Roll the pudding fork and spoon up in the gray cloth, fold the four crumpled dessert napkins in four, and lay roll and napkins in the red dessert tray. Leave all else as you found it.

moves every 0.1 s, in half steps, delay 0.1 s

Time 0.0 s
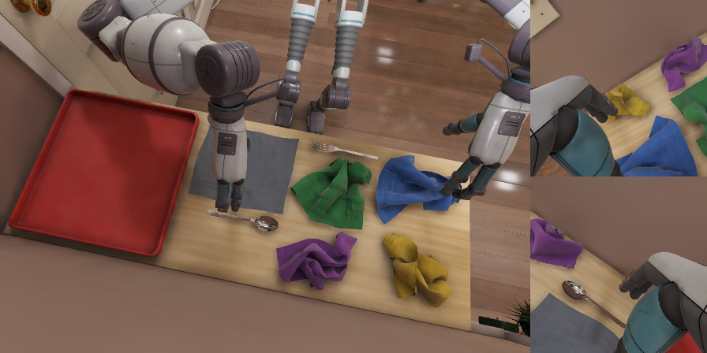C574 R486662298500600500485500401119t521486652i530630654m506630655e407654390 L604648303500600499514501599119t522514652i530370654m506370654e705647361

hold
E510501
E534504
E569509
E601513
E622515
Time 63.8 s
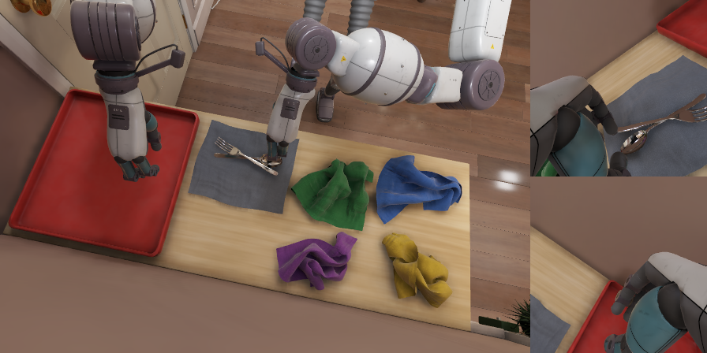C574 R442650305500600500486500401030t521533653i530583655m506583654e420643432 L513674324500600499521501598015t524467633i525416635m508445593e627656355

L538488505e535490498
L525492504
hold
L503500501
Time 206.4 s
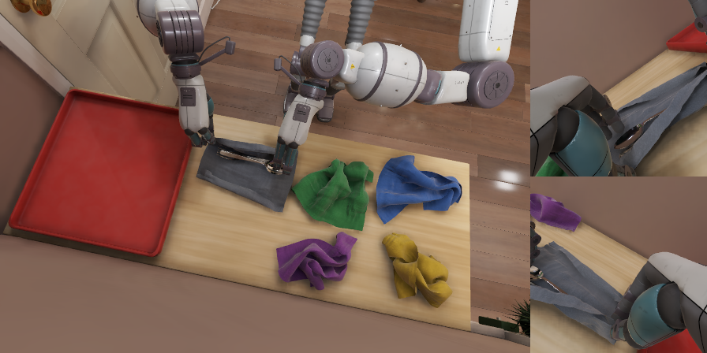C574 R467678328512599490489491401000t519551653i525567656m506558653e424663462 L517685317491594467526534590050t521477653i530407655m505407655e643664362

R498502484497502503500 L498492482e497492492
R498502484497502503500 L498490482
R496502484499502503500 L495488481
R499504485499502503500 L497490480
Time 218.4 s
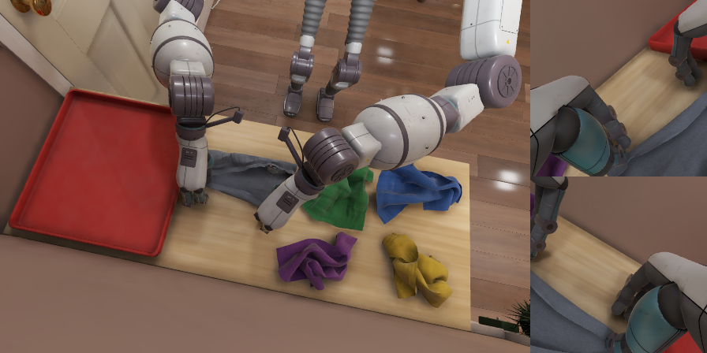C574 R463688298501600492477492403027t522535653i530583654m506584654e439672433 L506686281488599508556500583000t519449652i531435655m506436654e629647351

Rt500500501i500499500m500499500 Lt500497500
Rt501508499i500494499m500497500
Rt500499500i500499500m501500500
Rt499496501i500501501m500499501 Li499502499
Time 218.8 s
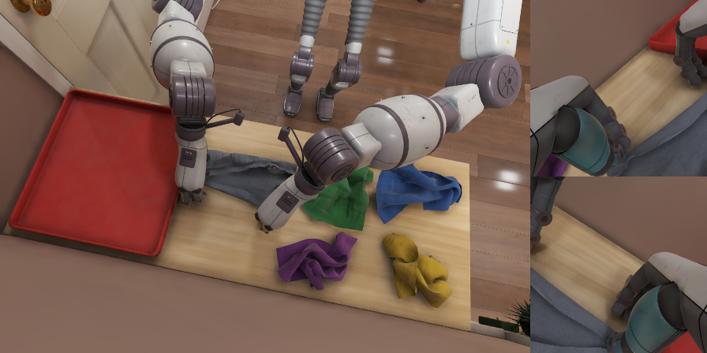C574 R462688299499600495475495403022t522538653i530580654m506582654e439672432 L506686281488599508556500583000t518449652i531436655m506435654e629647351

Rt499492501i500504501m500501501
hold
hold
hold
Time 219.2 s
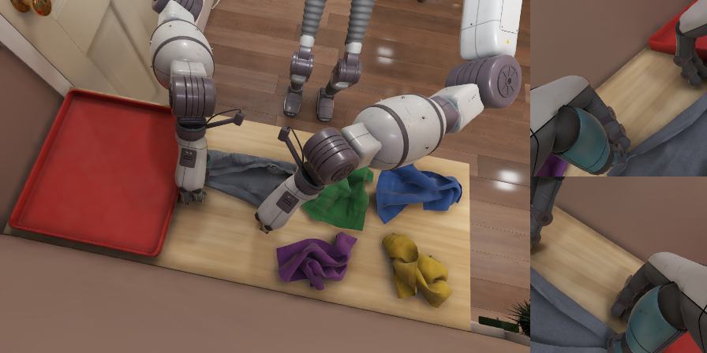C574 R462688299499600495475495403026t521535653i530581654m506582655e439672432 L506686281488599508556500583000t518449653i530436655m506435655e629647351

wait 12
Lt501497499
hold
hold
L501498502497496497500
L502496506492492495500t501501500i500499500m500498500
L502492510487486494500t501510501i500490501m500490501
L502492512485484495500t501518501i501483500m500484500
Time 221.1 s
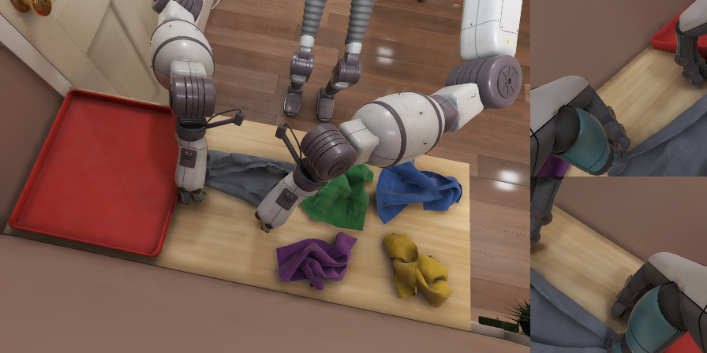C574 R462688299499600495475495403026t521534653i530581654m506582655e439672432 L507685282490599504553502585000t518449652i531435655m506434655e629647351

L502492510485484493500t501517501i500482501m500486500
L503494509486484492500i499489500m500490500
L501494508489488493500t501505500m500495500
L500496506492492496500
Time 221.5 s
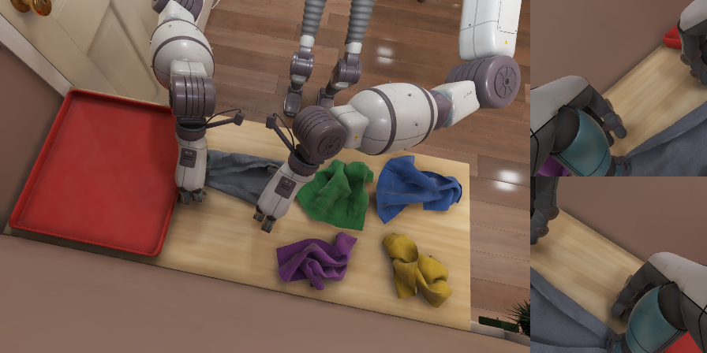C574 R462688299499600495475495403026t521534653i530581654m506582655e439672432 L507684283494600493543509590028t519466654i530417655m506418655e629648351

L501504502497496497500
L501510502
L501516502t501500500
L501520502
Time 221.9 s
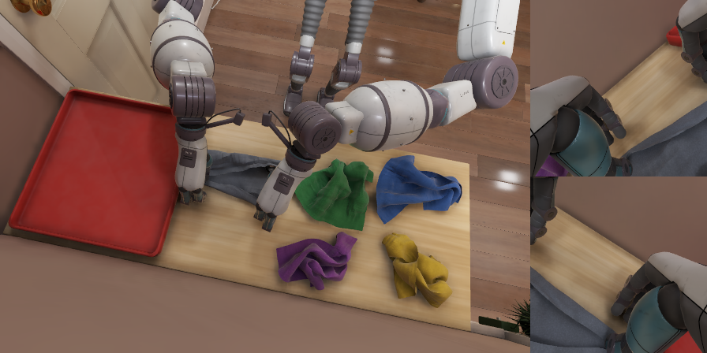C574 R462688299499600495475495403026t521534653i530581654m506582655e439672432 L507685284496599491541510591030t520467653i530417655m506417655e628649351

L501520502
L500514500
R499500496 L499506496
R497500492 L497502492
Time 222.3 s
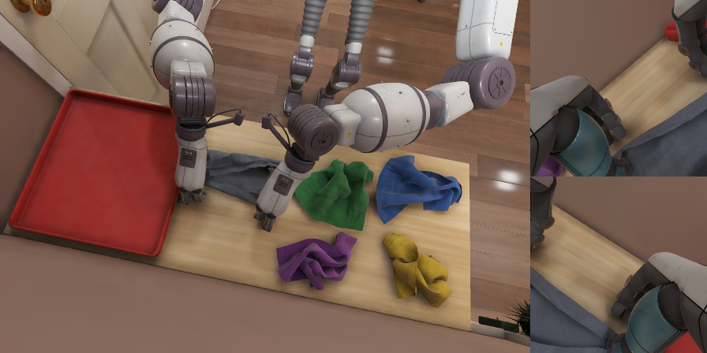C574 R462688299499600495475495403026t521534653i530581654m506582655e439672432 L508688284496600491541510591030t521467653i530417655m506417655e628650352

R498500488 L494502485e494490496
R498500484 L494502479
R497500480 L492500473
R495502476 L491500469
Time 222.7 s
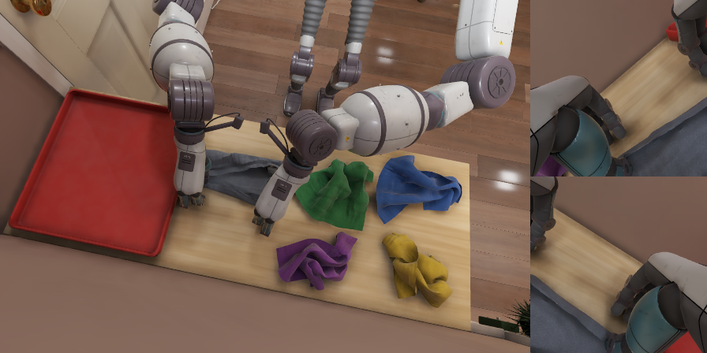C574 R462688296499600495475495403026t521534653i530581654m506582655e440671430 L507688281496600491541510591030t521467653i530417655m506417655e627649352

R494500472 L489500466
R494500472 L489500466
R495500474 L489500466
R493500475 L490500467
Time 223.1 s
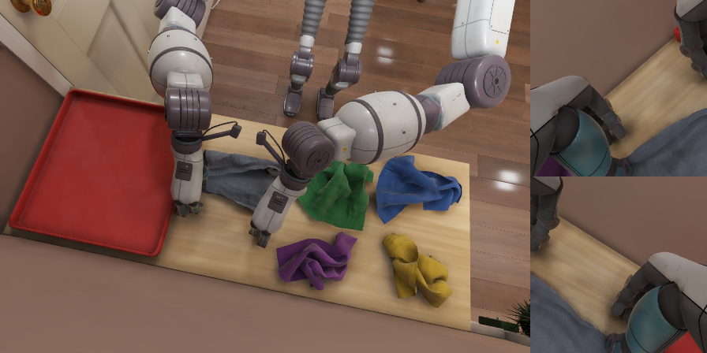C574 R460688291499600496475496403026t521534653i530581654m506582655e442671426 L505688274496600491541509591030t521467653i530417655m506417655e623647351

R494500477 L490500472
R495502481 L494500477
R497500486 L496500482
R497498491t500498500i500502500m500502500 L497498486e496490495
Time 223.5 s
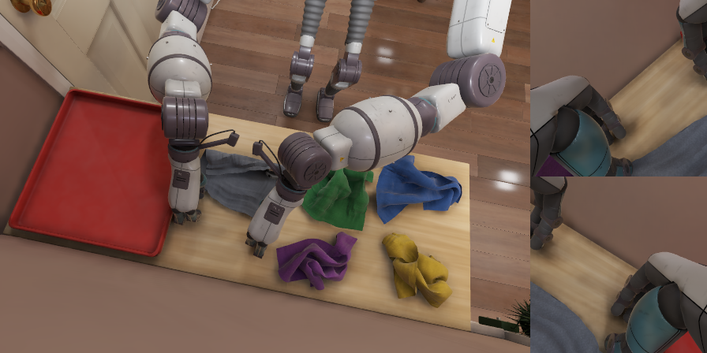C574 R459688286499600496475496403027t521534653i530581654m506582655e443670422 L503688268496600491541509591030t521468653i530417655m506417655e618646350

R499494496 L498494494
R499488498 L501488497
R498480501 L503482501
R498476501 L504474501
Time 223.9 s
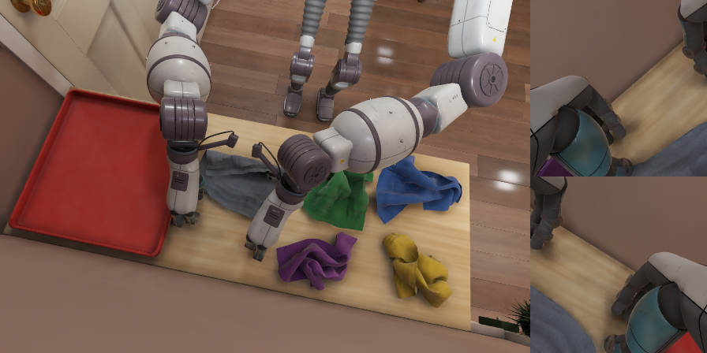C574 R459686285499600495475495403030t521533653i530583654m506583655e443669421 L503687267496600491541510591030t521468653i530417655m506417655e618644349

R498476501 L503476501
R500478500 L504480501
R500486506 L508488504
R504492516 L512492510504498499500
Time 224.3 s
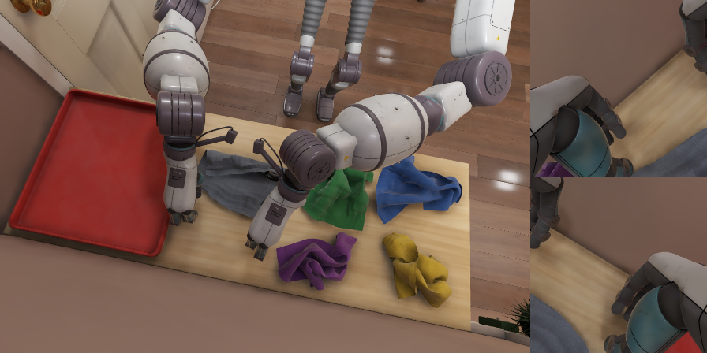C574 R459682286499600495475495403030t521533653i530583654m506583655e443668420 L503682267496599491541510591030t521468653i530417655m506417655e619643349

R506496528504502501500 L517496524506498498500
R507496536 L519496534508498497500
R506496540506504498500 L522498537509496495500
R505498543506504498500 L520498537511496494500e516496498
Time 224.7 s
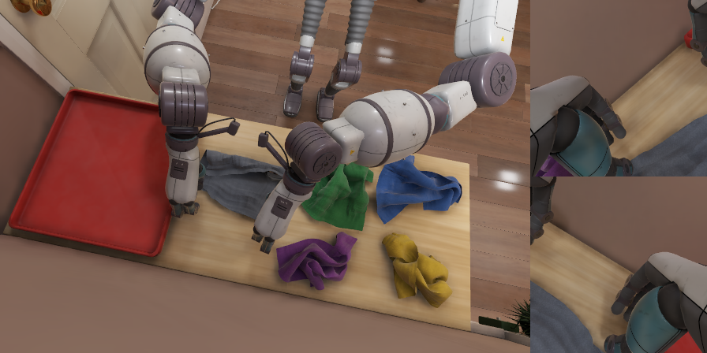C574 R460681292499600497474497403030t521533653i530583655m506583655e441668422 L507681272498600494540506591030t521468653i530417655m506417655e622643349

R504496535 L516498532509498497500
R504498528504502499500 L513498525508498497500
R504500516 L507500514
hold
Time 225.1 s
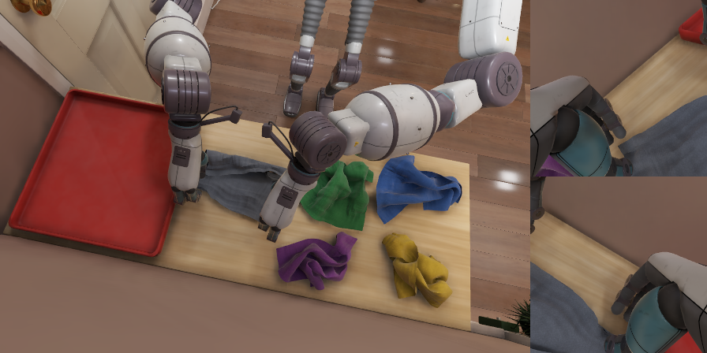C574 R461680299500600499472499404030t521533653i530583654m506583655e439669427 L510681279500600500538500592030t521468653i530417655m506417655e625643349

hold
L500500500
hold
R499502498 L497502499
R499506496 L493506494
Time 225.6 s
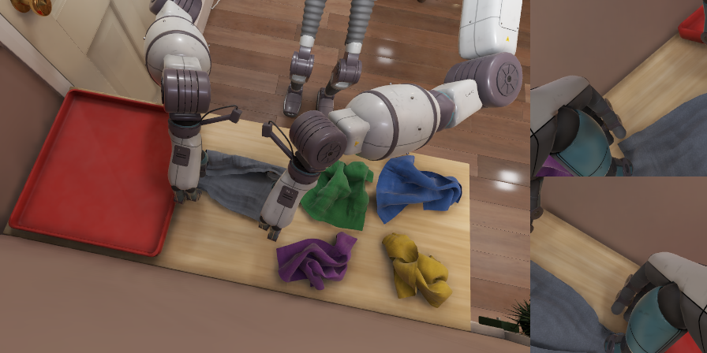C574 R461680299500600500472500404030t521533653i530583654m506583655e439669427 L511681279500600500538500592030t521468653i530417655m506417655e625643349

R497512492 L488510491
R498514490 L487514488
R499516492 L487514488
R500514494 L490514491
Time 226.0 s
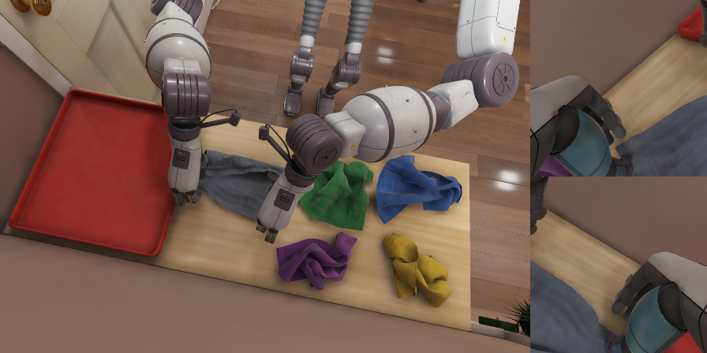C574 R460682297500600500472500404030t521533653i530583654m506583655e440669427 L509683278500600500538499592030t521468653i530417655m506417655e623643349

R499514496 L493514494
R499514496 L495514498
R499514498 L497514499
R500514500 L497514499
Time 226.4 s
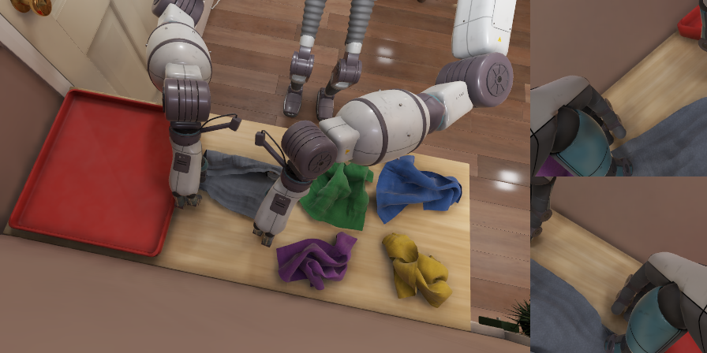C574 R460685296500600500472500404030t521533653i530583654m506583655e441670427 L507686276500600500538499592030t521468653i530417655m506417655e621644349

R500512500 L499512498
R500510500 L500510500
R500506500 L500506500
R500504500
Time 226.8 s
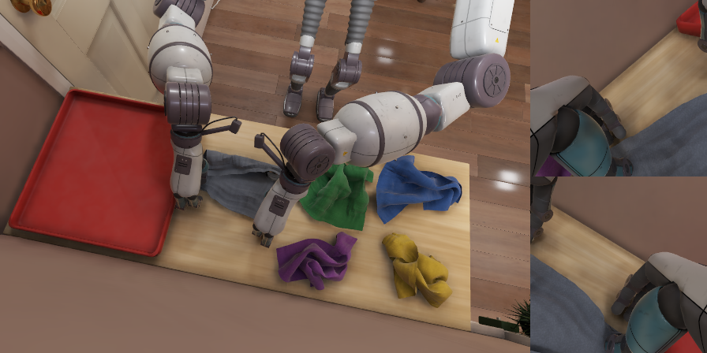C574 R460688296500600500472500404030t521533653i530583654m506583655e441671427 L507688276500600500538500592030t521468653i530417655m506417655e620645350

hold
hold
hold
R500502500 L500502500
R500504500 L500506500
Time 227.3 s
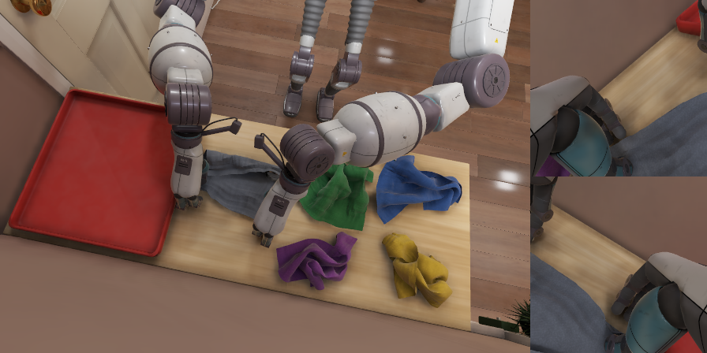C574 R460688296500600500472500404030t521533653i530583654m506583655e441671427 L507689276500600500538500592030t521468653i530417655m506417655e620646350

R500508500 L500508500
R500510500 L500510500
R500512500 L500512500
hold
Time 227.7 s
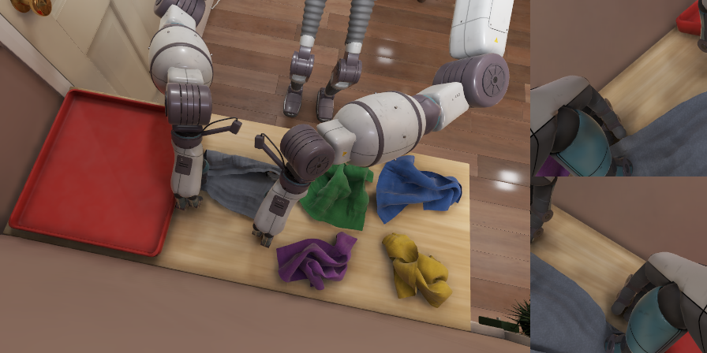C574 R460688296500600500472500404030t521533653i530583654m506584655e441671428 L507689276500600500538500592030t521468653i530417655m506417655e620646350

Li500499500
R499510498 Li500499499
hold
Rt500500501
R500512500 Lt501500500
hold
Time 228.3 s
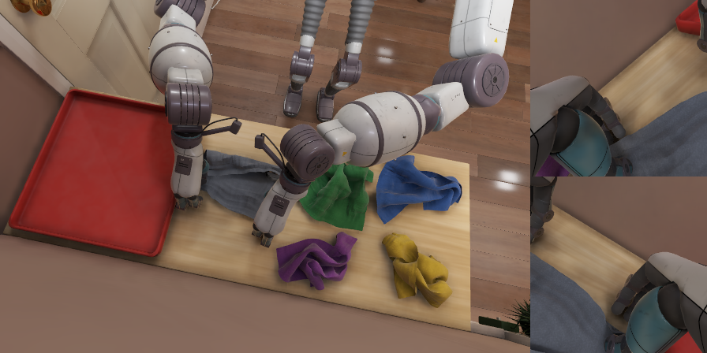C574 R460688296500600500472500404030t521533653i530583654m506583655e441671428 L507689276500600500538500592030t521467653i530416654m506417655e620646350

Li500500501
Rt501499500
Lt501501500i500501501
hold
R499512498503500501500 L500512500500498500500
R499510498504500501500
L502512499500500500500i501499500
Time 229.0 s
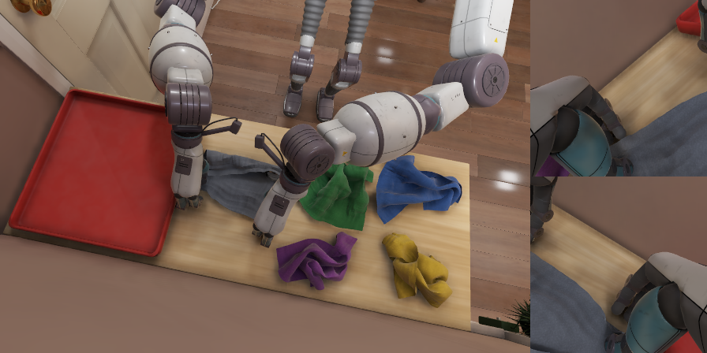C574 R460688296500600500472500404029t521533653i530583654m506583655e441671427 L507689276500600499538501593030t522468653i530418655m506416655e621646350

R497512499
hold
Ri500501501 Li500499500
Rt499500500 Lt499500501
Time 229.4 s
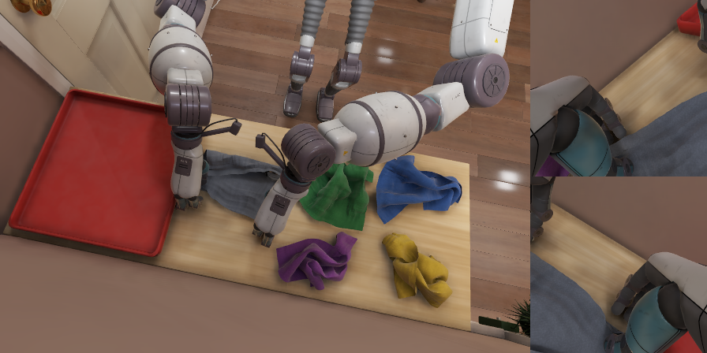C574 R460688296500600501472501404029t522533653i530582654m506583655e441671427 L507689276499600499538501593030t522467653i530417655m506416655e621647350

hold
hold
L499514498t498501500
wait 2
Ri499502501
L500514500499500498500i499500500
R498512501502500499500 L499512498501500497500
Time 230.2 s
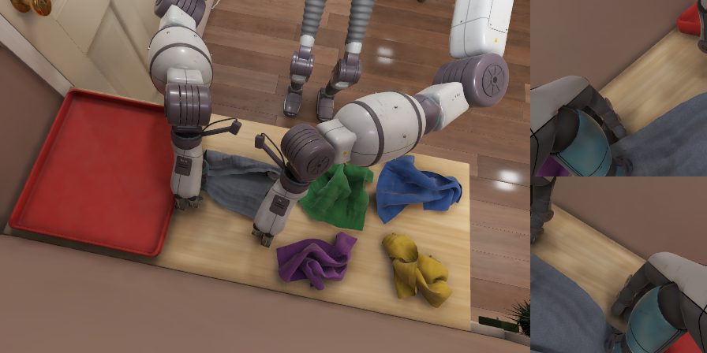C574 R460688296500600501472501404029t521533653i530582655m506583655e441671427 L507689276499600500538501593030t522467653i530417655m506416655e621646350

Ri500503500
L501514497
R497512499503500501500
L504512499502500499500
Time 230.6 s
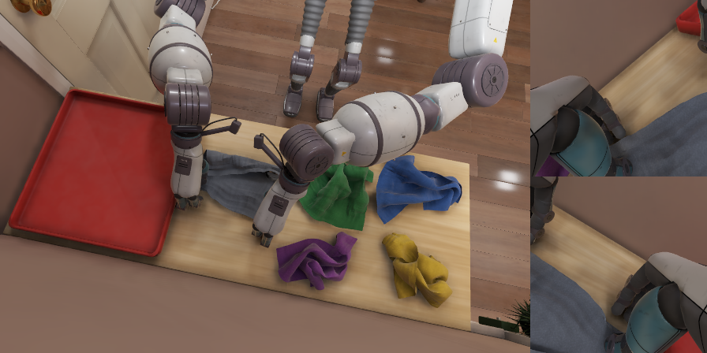C574 R460688296501600500472500404029t521533653i530583654m506583655e441671427 L506689276500600500538500593030t521467653i529417655m506416655e620646350

hold
R497512499 L502514499i501500500
Lt500501500
Rt500499500i500503501
hold
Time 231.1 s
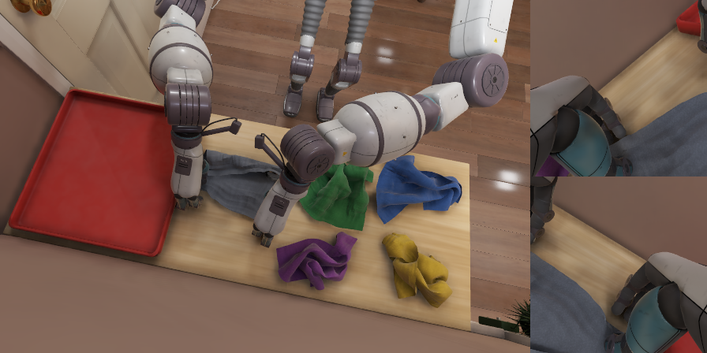C574 R460688296500600500472500404030t521532653i530583655m506583655e441671427 L507689276500600500538500593030t521467653i530417654m506417655e620646350

Rt501499500
Li500501500
Rt500502500i500500501m500498500 Lt500499500m500502500
Rt500505500i500496500m500495500 Lt500495500i500505500m500505500
Ri500495500m500494500 Lm500505500
Rt500505500i500494500m500494500 Lt500495500m500505500
Rt500504500i500494500m500494500 Lt500495500i500506500m500505500
Rt500504500i500493500m500494500 Lt500495500i500506500m500505500
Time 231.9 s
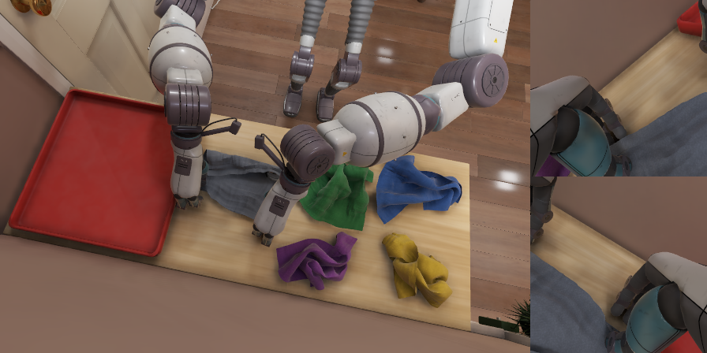C574 R460688296500600500472500404021t522537653i530581655m506578655e441671427 L507689276499600500538500593023t521464653i530418655m506422655e620646350

Rt500504500i500491499m500494500 L502512499t500495500i500506500m500505500
Rt500504500i500491499m500494500 Lt500495500i500508499m500505500
Rt500504500i500491499m500494500 Lt500495500i500509499m500505500
Rt500504500i500492499m500494500 L501514502t500495500i500508499m500506500
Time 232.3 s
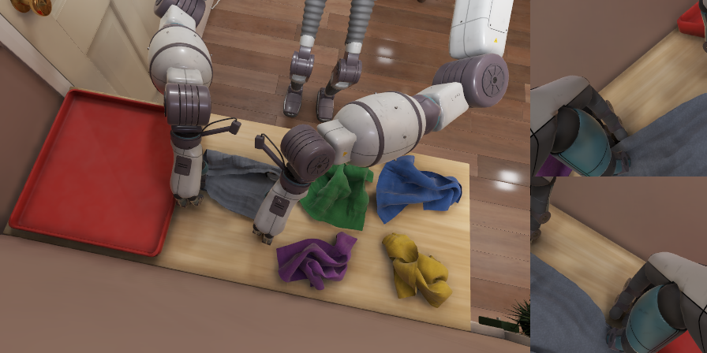C574 R460688296500600500472500404010t522542653i530575656m506570655e441671427 L507689276499600500538500593013t521458653i530422656m506428655e620646350

R501512502t499504500i500491499 Lt500495500i500507500m500506500
Rt499504500i500492499m500495499 Lt500495500i500506500m500506500
Rt500505500i500493499m500495499 L499512498t500494500i500506500m500506500
R500512500t500505500i500493499 Lt500493499i500507499m500505499
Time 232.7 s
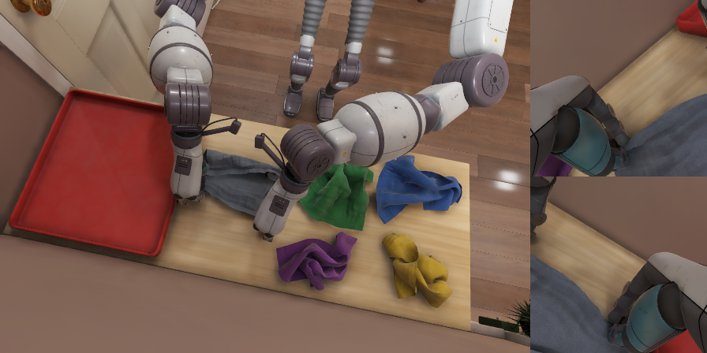C574 R460688296500600500472500404000t521546653i530567655m506564655e441671427 L507689276500600501538500593001t521455654i530431655m506435655e620646350

Rt500505500m500498500 L501512497t500492499i500506499
Rt500502499i500497499 Lt501492498i499504499
Rt501512496i499491496m500496498 Lt502482494i499510496m500505498
Rt502522492i499484494m501492496 Lt503472489i498516493m501508496
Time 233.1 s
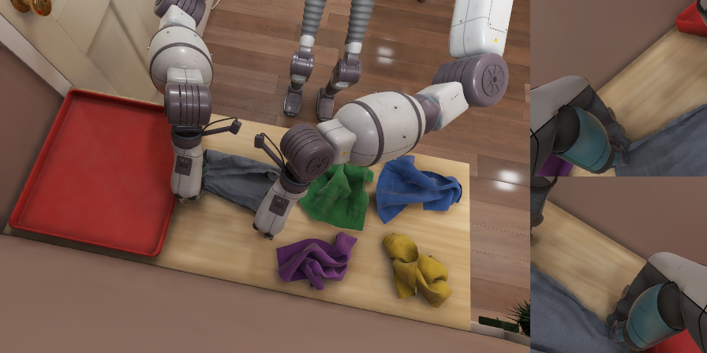C574 R460688296500600501472501404000t521549654i530564655m506562655e441671427 L507689276500600501538499592000t521453655i530436655m506438655e620646350

Rt503529488i498480491m501491495 Lt504469488i499518492m501509496
R497512499t503528489i498480492 L501512496
hold
Ri495485493 Lm501509495
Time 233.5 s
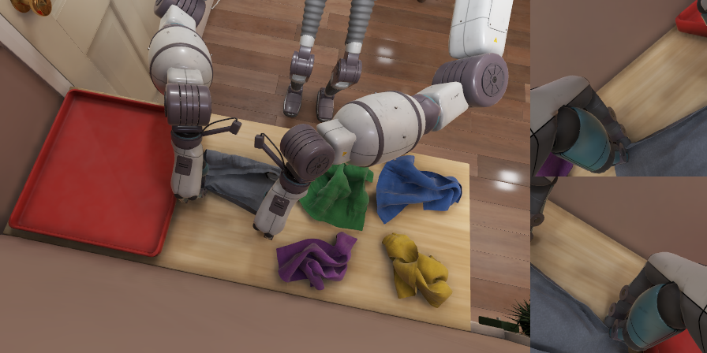C574 R461688296500600501472501404000t521551653i534559654m506560654e441671427 L507689276500600501538499593000t521450654i532437655m506439655e620646350

hold
hold
R497512499
hold
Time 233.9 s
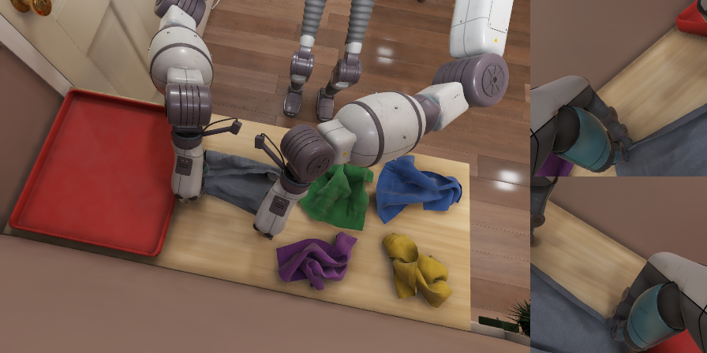C574 R461689296500600501472501404000t519551653i530559654m506561654e441671427 L507689276500600501538499593000t522450654i534437655m507439655e620646350

hold
hold
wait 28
R496508499 L500506500
R498502501 L500500500
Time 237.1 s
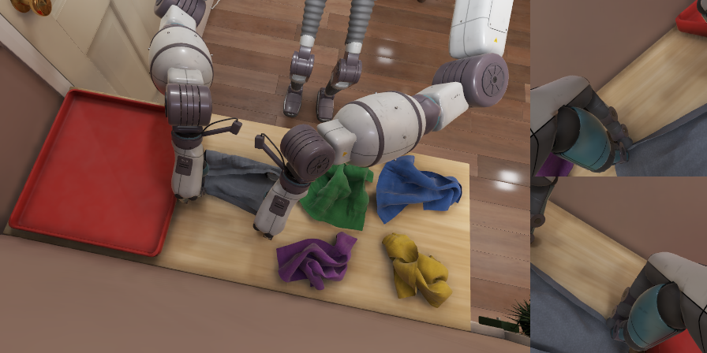C574 R461689296500600501472501404000t519551653i530559654m506561654e441671427 L507689276500600501538499592000t522450654i534437655m507439655e620646350

R499494503498498501500 L501490502
R499488504 L502482506497500499500
R500482506498498501500 L503474508
R505480507 L502474510
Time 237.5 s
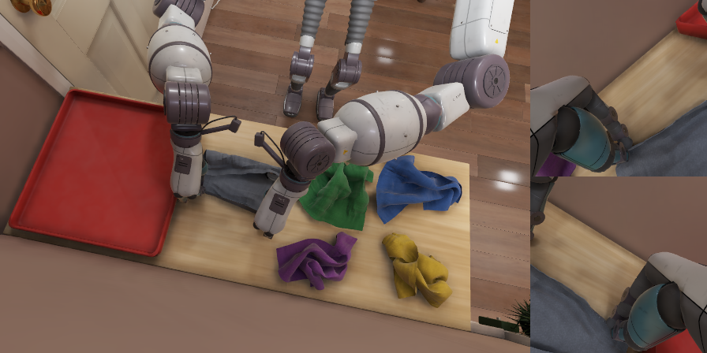C574 R460687297500600500473500404000t518551653i530559654m506561654e441671428 L507687277501600500538500593000t522450654i534437655m507439655e621646350

R504480505501498502500 L502476510
R502482506500496500500 L502478510
R503482509500496500500 L504478511
R502482512 L506476515
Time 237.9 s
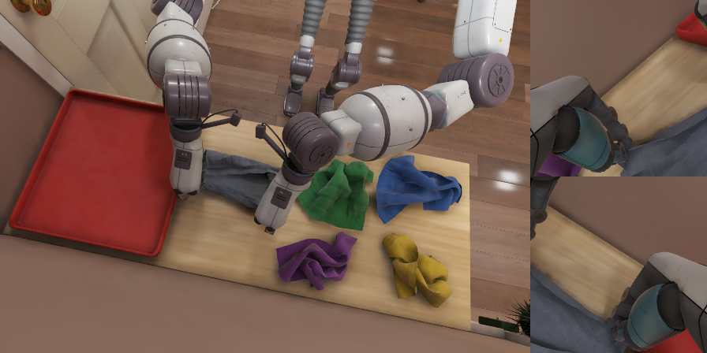C574 R461683298500600500475500403000t518551653i530559654m506561654e440670428 L508682279501600500538500593000t522450654i534437655m507439655e622644349

R505482513500498500500 L506476517
R503484514 L508476516
R505486513502496499500 L506478517e511490496
R503486514 L506480517e513490495
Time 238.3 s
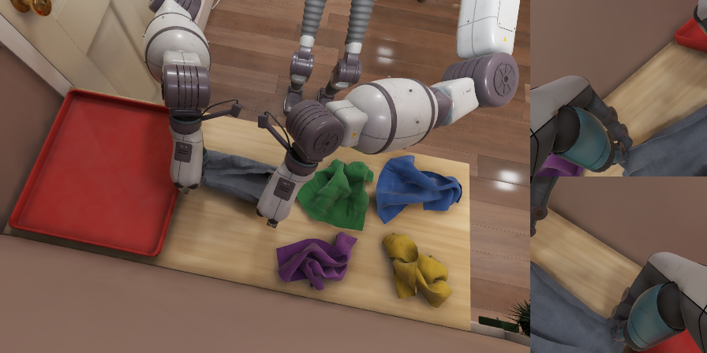C574 R462679301500600500476499403000t518551653i530559654m506561654e438669429 L509677282501600500538500593000t522450654i534437655m507439655e624644349

R504486516 L507482519e512494498
R506488517500498500500 L508484523e513500500
R507488519500496500500 L507482525e513498500
R508488521 L510484526
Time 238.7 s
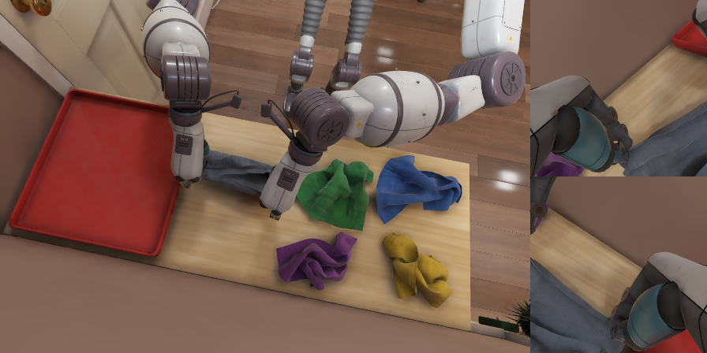C574 R463677304500600500478500402000t518551653i530559654m506561654e437668430 L510673286500600499538500593000t522450654i534437655m507439655e626642348

R506488521500498500500 L510486526
R507490519500498500500 L509488524
R504494516 L506490521
R504494511500498500500 L504492516
